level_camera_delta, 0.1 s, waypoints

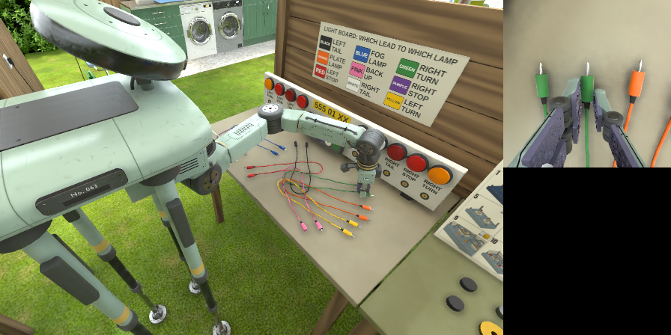R 422 705 621, 21 98 3, -29 9 -95, 13. Base. Camera 1559, -1 68 73, 100 1 0

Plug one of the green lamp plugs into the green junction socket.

R471440547497471500488 B500500500
